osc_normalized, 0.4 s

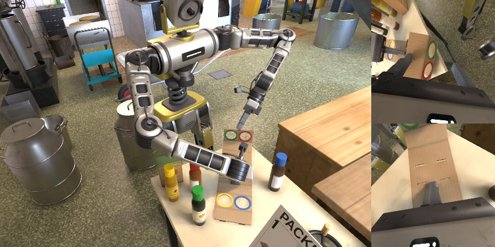R 441 -88 18, -42 50 -76, 76 65 1, 0. L 312 76 83, 0 -65 -76, -53 65 -55, 99. Base. Camera 819 -569 696, -66 47 -59, 62 79 -7

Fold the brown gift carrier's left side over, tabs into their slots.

[0.000, 0.000, 0.000, 0.000, 0.000, 0.000, 0.99, 0.177, -0.219, -0.107, -0.219, -0.177, 0.007, -0.80, 0.000, 0.000, 0.000]
